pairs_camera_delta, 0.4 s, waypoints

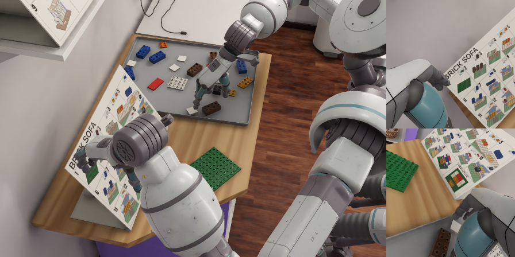R 64 -105 1593, 0 67 75, -88 35 -32, 69, tips 21 -3 153, 21 119 155, 9 54 92. L -193 112 1076, 0 66 75, 87 37 -32, 119, tips 21 14 152, 30 -130 154, 6 -130 154. Base. Camera 1183, 1 -66 -75

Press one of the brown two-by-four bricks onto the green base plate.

R: position x=+0 y=+8 z=+8 rotation rx=-0.2 ry=-1.0 rz=-1.8 grip=-1 thumb thumb_x=+0 thumb_y=+0 thumb_z=+0 index index_x=+0 index_y=+0 index_z=+0 middle middle_x=+0 middle_y=+0 middle_z=+0 | L: position x=+0 y=+0 z=+0 rotation rx=-0.1 ry=-0.1 rz=+0.0 | base forward=+0 left=+0 turn_left=+0.0
